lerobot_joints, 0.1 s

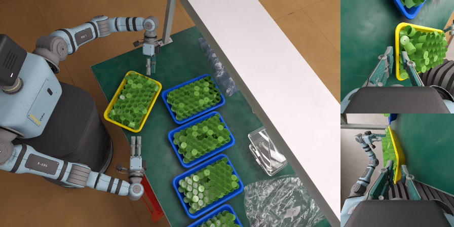R joints 48 -3 35 74 -104 -10, 441 25 47, -31 93 -21, 6 -20 -98, 19. L joints 22 60 83 92 -99 -1, 390 389 73, 18 -54 -82, -11 -84 53, 21. Torso joints 206. Camera 547 -257 1219, 1 37 -93, 95 27 11
{"right_j1.pos": 48.5, "right_j2.pos": -2.5, "right_j3.pos": 34.5, "right_j4.pos": 74.0, "right_j5.pos": -104.1, "right_j6.pos": -10.3, "right_grip.pos": 16, "left_j1.pos": 22.3, "left_j2.pos": 59.9, "left_j3.pos": 83.3, "left_j4.pos": 92.2, "left_j5.pos": -98.7, "left_j6.pos": -0.9, "left_grip.pos": 18, "t1.pos": 205.6}

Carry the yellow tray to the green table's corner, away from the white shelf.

{"right_j1.pos": 48.7, "right_j2.pos": -2.6, "right_j3.pos": 33.7, "right_j4.pos": 73.9, "right_j5.pos": -103.9, "right_j6.pos": -10.9, "right_grip.pos": 16, "left_j1.pos": 22.2, "left_j2.pos": 59.8, "left_j3.pos": 83.1, "left_j4.pos": 92.1, "left_j5.pos": -98.6, "left_j6.pos": -1.1, "left_grip.pos": 18, "t1.pos": 205.8}
